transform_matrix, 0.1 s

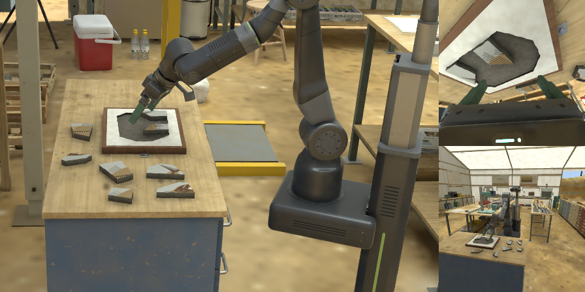R 568 107 990, 51 -4 -86, 7 100 -1, 108. Base. Camera -173 1927 1770, 24 -88 -41, -95 -29 6
matrix: -0.859 0.068 0.508 0.568 0.055 0.998 -0.041 0.107 -0.509 -0.008 -0.861 0.990; gripper: 0.108
base: 0.000 0.000 0.000

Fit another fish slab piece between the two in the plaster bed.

matrix: -0.861 -0.098 0.500 0.564 -0.086 0.995 0.047 0.158 -0.502 -0.002 -0.865 0.990
